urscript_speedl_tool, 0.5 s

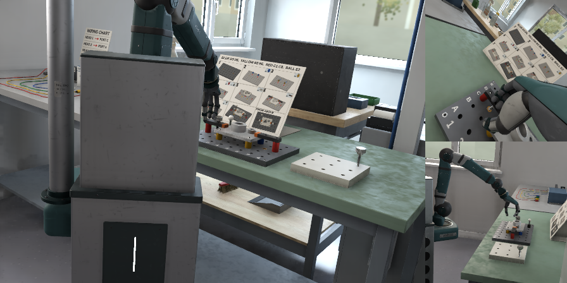R 15 330 1454, 1 100 1, 37 -1 93, 35, tips 16 20 125, 21 73 126, 4 66 123. Base. Camera 1272, 2 28 96, 100 -9 0

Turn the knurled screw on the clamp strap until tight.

speedl(in_tool([-0.058, 0.014, 0.009, 0.01, 0.00, 0.13]), a=5)
rq_move(153)
set_thumb([0.000, 0.000, 0.000])
set_index([-0.001, -0.006, 0.000])
set_middle([-0.001, 0.003, 0.000])
set_base([0.001, 0.000, -0.001])
